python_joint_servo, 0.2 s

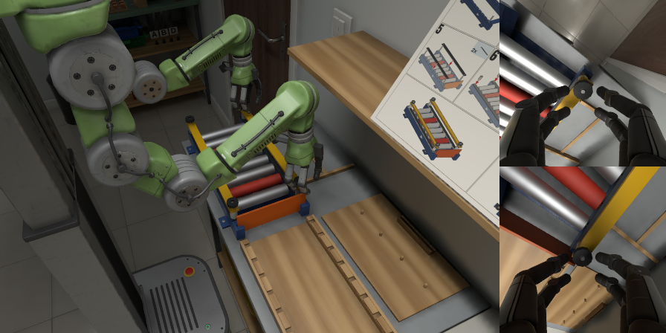R joints -5 -4 29 94 117 146 89, 485 -180 112, 11 -6 -99, 81 59 6, 38, tips 18 -27 147, 18 27 146, -18 27 147, -18 -27 147. L joints 5 -12 52 72 59 -141 -93, 487 220 113, 4 -6 -100, 81 59 0, 39, tips 19 28 147, 18 -28 147, -18 -27 146, -18 27 146. Torso joints 790. Base. Camera 118 -758 799, 25 69 -68, 92 -39 -5
right.servo_j([-0.086, -0.073, 0.501, 1.635, 2.042, 2.554, 1.545])
right.gripper.move(0.038)
right.move_thumb(0.018, -0.027, 0.147)
right.move_index(0.018, 0.027, 0.146)
right.move_middle(-0.018, 0.027, 0.147)
right.move_ring(-0.018, -0.027, 0.147)
left.servo_j([0.095, -0.214, 0.911, 1.249, 1.023, -2.459, -1.630])
left.gripper.move(0.039)
left.move_thumb(0.019, 0.028, 0.147)
left.move_index(0.018, -0.028, 0.147)
left.move_middle(-0.018, -0.027, 0.146)
left.move_ring(-0.018, 0.027, 0.146)
torso.move(0.790)
base.move(0.000, 0.000, 0.000)

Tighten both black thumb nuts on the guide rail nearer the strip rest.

right.servo_j([-0.080, -0.103, 0.552, 1.605, 2.134, 2.480, 1.104])
right.move_thumb(0.018, -0.028, 0.147)
right.move_index(0.018, 0.028, 0.147)
right.move_middle(-0.018, 0.027, 0.146)
right.move_ring(-0.018, -0.028, 0.147)
left.servo_j([0.092, -0.249, 0.981, 1.195, 0.926, -2.370, -1.198])
